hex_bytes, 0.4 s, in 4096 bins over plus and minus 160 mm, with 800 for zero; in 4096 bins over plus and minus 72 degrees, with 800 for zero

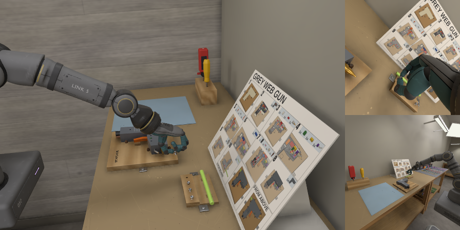R -16 462 733, 11 99 2, 99 -11 10, 1, tips 14 28 90, 15 47 92, 5 37 61. Base. Camera 535, -2 42 91, 100 6 0

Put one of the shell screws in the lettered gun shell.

B895B975080B7F37FEFF4800800800800800800800800800800800800
